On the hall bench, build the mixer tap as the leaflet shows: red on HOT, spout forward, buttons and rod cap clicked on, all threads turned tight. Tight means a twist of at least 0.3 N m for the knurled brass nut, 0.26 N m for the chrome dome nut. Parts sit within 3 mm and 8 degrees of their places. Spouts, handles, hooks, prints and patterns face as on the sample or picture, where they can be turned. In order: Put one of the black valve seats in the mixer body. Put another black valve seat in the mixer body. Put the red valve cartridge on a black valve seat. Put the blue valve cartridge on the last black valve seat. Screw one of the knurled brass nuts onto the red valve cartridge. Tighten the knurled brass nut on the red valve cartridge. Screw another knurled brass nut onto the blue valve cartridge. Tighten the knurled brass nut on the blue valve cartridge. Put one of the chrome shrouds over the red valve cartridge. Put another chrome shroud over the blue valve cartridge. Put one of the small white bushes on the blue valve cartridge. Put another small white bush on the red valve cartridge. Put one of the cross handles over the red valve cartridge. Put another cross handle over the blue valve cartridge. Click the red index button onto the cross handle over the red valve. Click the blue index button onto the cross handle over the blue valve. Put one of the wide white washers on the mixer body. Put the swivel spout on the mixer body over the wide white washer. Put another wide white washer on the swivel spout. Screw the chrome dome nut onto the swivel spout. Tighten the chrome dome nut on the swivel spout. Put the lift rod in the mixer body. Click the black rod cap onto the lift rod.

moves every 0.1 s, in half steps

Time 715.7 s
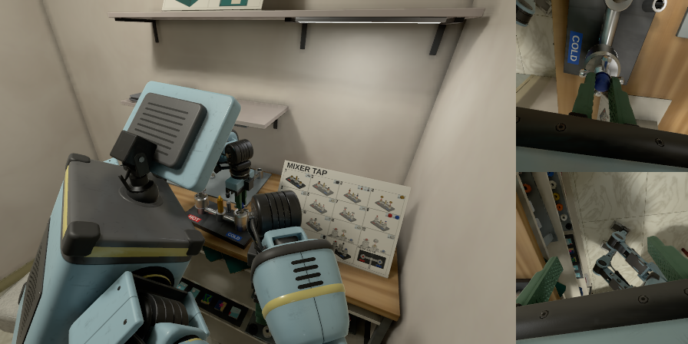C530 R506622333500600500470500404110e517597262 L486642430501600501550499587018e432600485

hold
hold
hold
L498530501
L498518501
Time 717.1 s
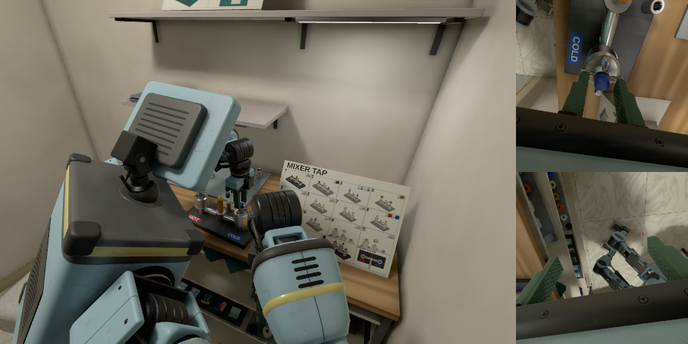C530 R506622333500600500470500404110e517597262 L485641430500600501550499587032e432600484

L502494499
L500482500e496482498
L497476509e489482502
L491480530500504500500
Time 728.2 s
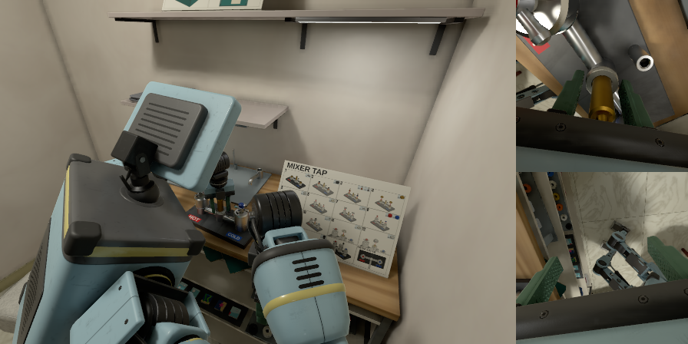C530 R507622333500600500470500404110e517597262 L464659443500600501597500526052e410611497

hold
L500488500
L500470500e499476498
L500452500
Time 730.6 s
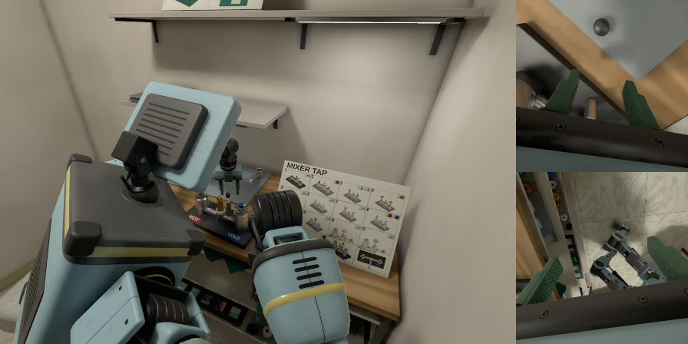C530 R507622333500600500470500405110e518598262 L471657471501600501600499507055e400613500

B514483493
B518477491
B518477491
B514483493
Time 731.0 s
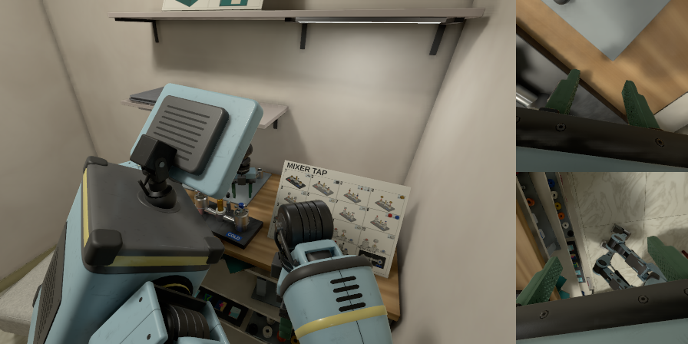C530 R518623326500600500468500405110e526598256 L486657465500600501600500504055e414613496

B507492497
hold
hold
hold
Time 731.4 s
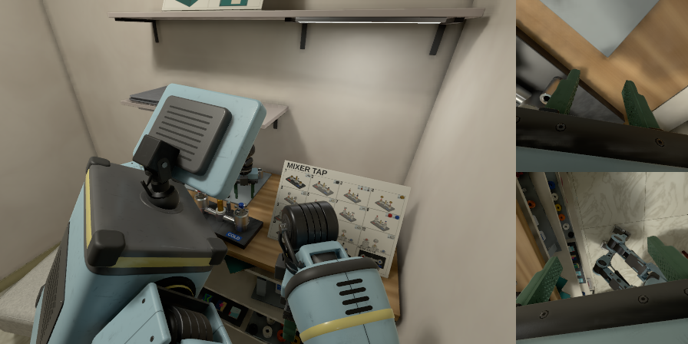C530 R519622326500600500468500405110e528598255 L487657465500600501600500504055e417613496

hold
hold
hold
hold
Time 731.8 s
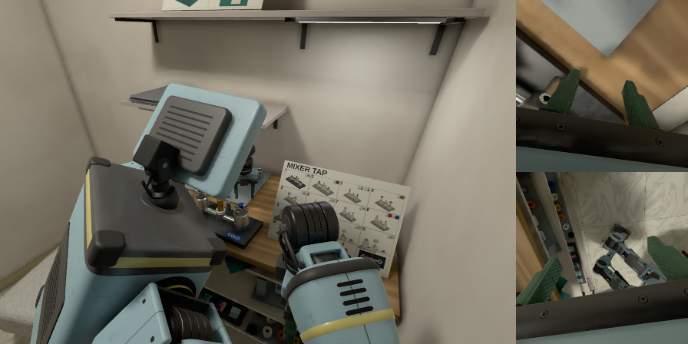C530 R519622326500600500468500405110e528598255 L487657464500600501600500504055e417613496

L501506519500504500500
L506512542500508500500
L508514573500512500500
L510508592500518500500
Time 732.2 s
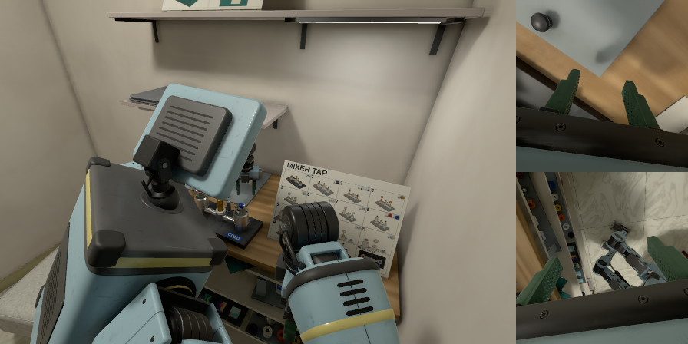C530 R519622326500600500468500405110e528598255 L488659473500600501600500499055e415614496

L509496605500520500500
L510486606500520500500
L515482605500520500500
L521482604502522499500
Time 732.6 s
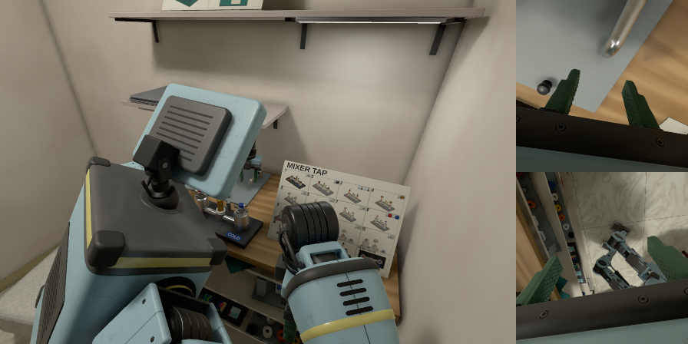C530 R519622326500600500468500405110e528598255 L491657498500600500598500482055e414614496

L526488604502522499500
L532494603503522500500e548486488
L537502592503520500500
L542504581502520499500
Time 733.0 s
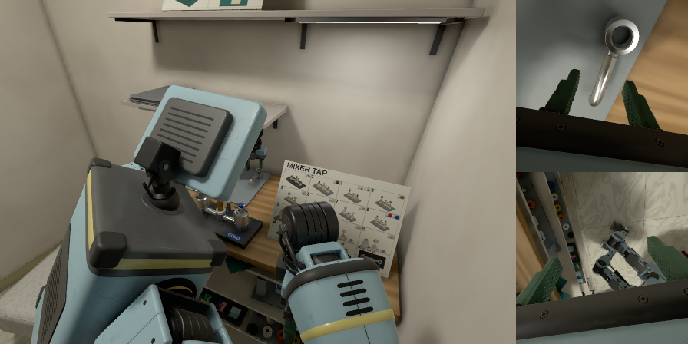C530 R519622326500600500468500405110e528598255 L498656519500600500594500467055e424612494

L539506568502518499500
L532508554503514500500
L522506534503508500500
L512502513
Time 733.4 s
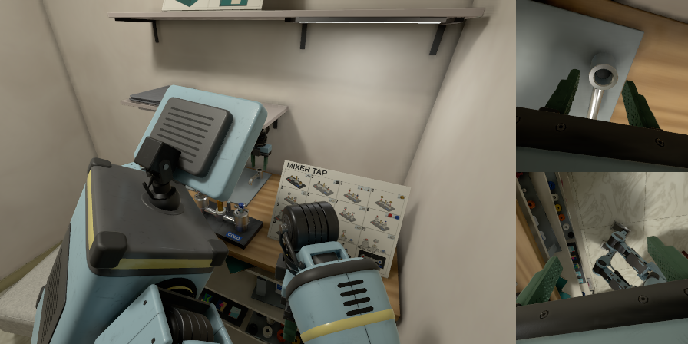C530 R519622326500600500468500405110e528598255 L504657529500600500591500459055e438611488

hold
hold
L501500502500500500500
hold
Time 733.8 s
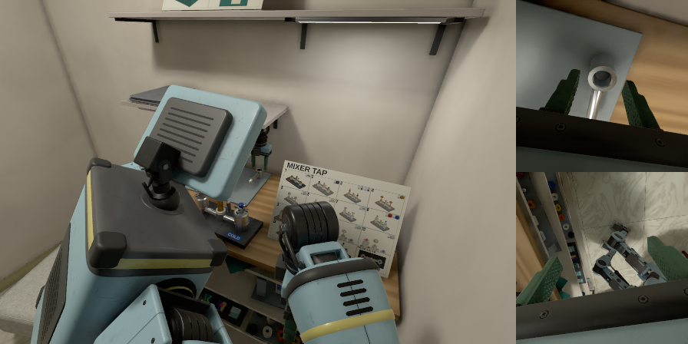C530 R519622326500600500468500405110e528598255 L504657529500600501591501459055e440611487

L502500499
L500508497
L499524498
L500538500
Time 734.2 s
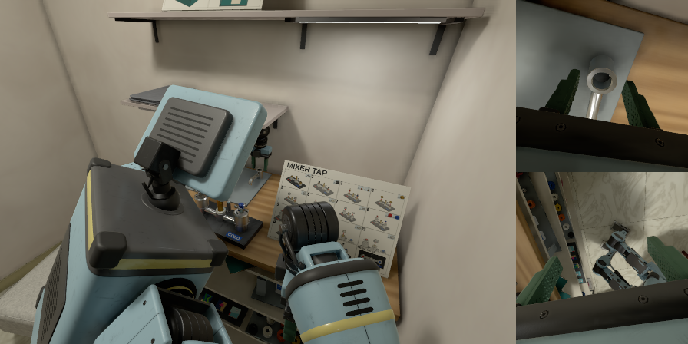C530 R519622325500600500468500405110e528598255 L504659529500600501591501459055e439612487

L500542500
L500538500
L500532500
L500522500
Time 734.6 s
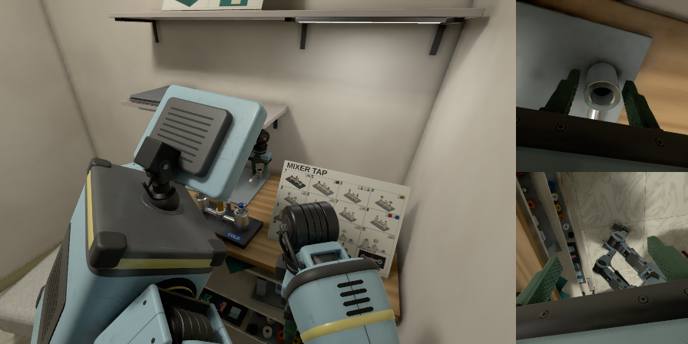C530 R519622326500600500468500405110e528598255 L504667529500600501591501459055e438616488

L500510500
hold
hold
L500500500500500500474
hold
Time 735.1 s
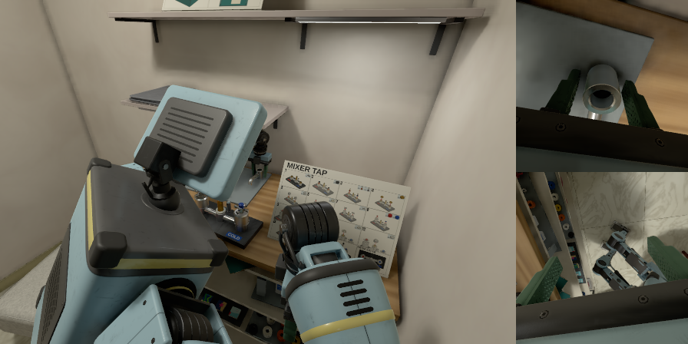C530 R519622326500600500468500405110e528598255 L504669529500600501591500459047e438617488

hold
hold
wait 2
L500492500
L500480500
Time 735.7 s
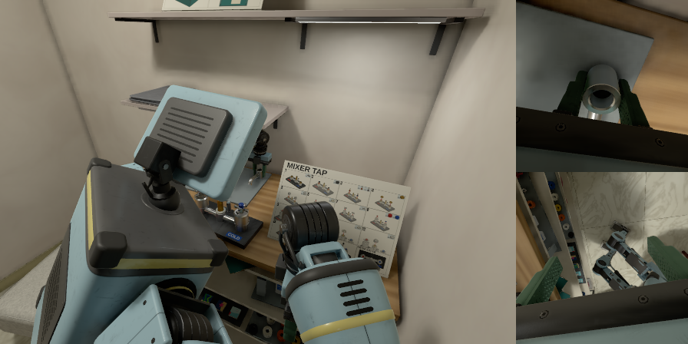C530 R519622326500600500468500405110e528598255 L504668529500600501591501459039e438617488

L500468500
L499464498
L499462498
L500464500
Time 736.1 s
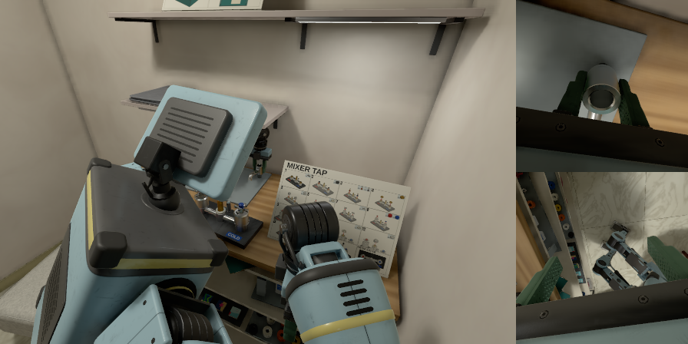C530 R519622326500600500468500405110e528598255 L504662529500600501591500459039e438613488

L502472499
hold
hold
L498500501
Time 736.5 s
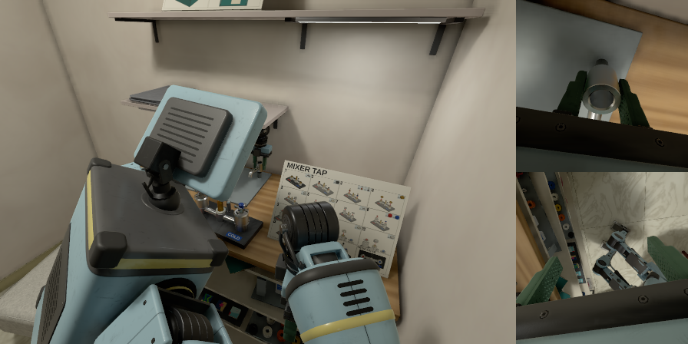C530 R519622326500600500468500405110e528598255 L504658529500600501591501459039e439612487

hold
hold
L488496484500502500500
L477494465500504500500
L462496448498504501500
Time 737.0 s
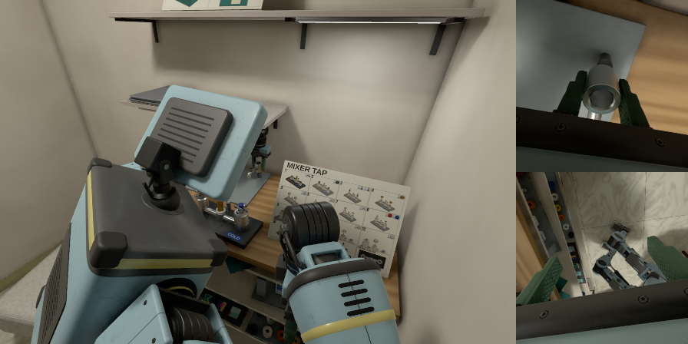C530 R519622326500600500468500405110e528598255 L502657526500600501590501457039e433612490

L456498436497504500500
L452502424497506500500
L448506414497506502500
L444508410497506502500
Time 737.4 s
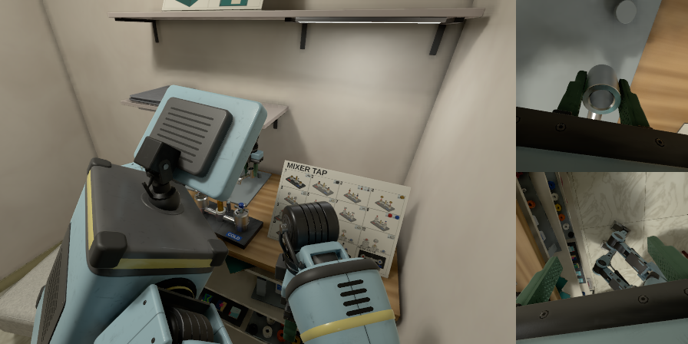C530 R519622326500600500468500405110e528598255 L492658510500600501589501454039e416614496

L445508407e433502509
L443502405496504501500e440500506
L446494406e451496504
L446486408497502502500
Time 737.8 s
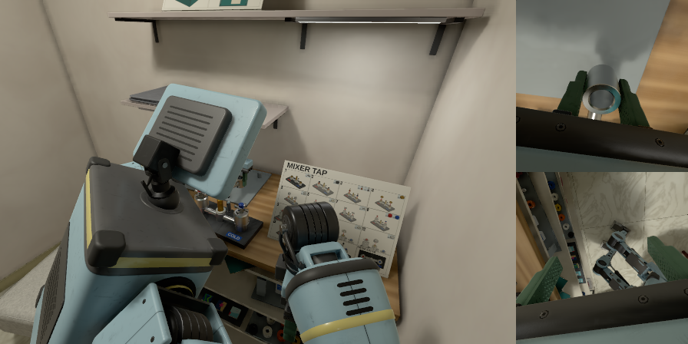C530 R519623326500600500468500405110e528598255 L479659490500600499587500451039e403614497

L449470409
L451460412497502502500
L454448417
L458436422
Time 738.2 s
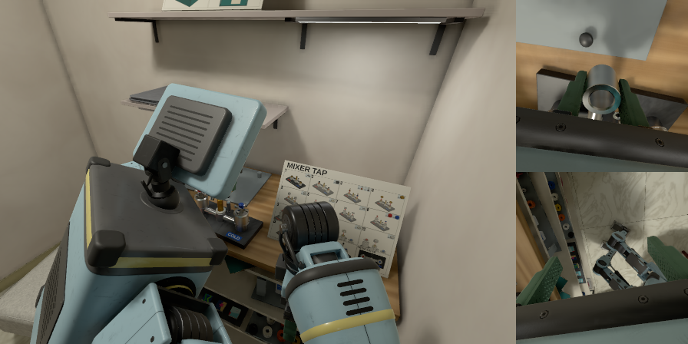C530 R519622326500600500468500405110e528598255 L469651472499600499587500450039e398612497

L463428425
L473430428498502501500e515462497
L483438433
L495454435
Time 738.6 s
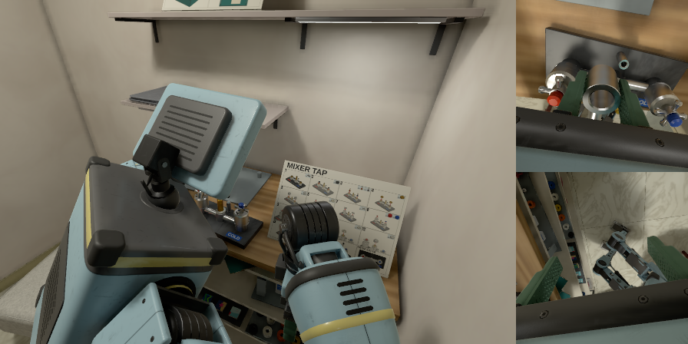C530 R519622326500600500468500405110e528597255 L462637457499600499587500450039e400605497

L504474438497500502500
L509494444
L513506453
L513508466
